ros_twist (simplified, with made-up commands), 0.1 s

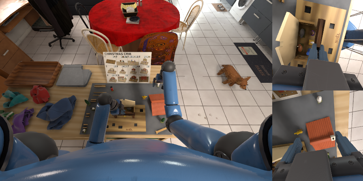R 553 -186 210, 10 0 -99, 0 -100 0, 94. L 353 94 161, 0 -34 -94, -100 1 0, 7. Base. Head 0 60. Camera 97 0 910, 50 0 -87, 0 -100 0

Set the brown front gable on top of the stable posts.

right_twist: {linear: {x: 0.000, y: 0.000, z: 0.000}, angular: {x: 0.00, y: 0.00, z: 0.00}}
right_gripper: {position: 0.094}
left_twist: {linear: {x: 0.000, y: 0.000, z: 0.000}, angular: {x: 0.00, y: 0.00, z: 0.00}}
left_gripper: {position: 0.022}
cmd_vel: {linear: {x: 0.000, y: 0.000}, angular: {z: 0.00}}
head: {pan: 0.00, tilt: 0.00}
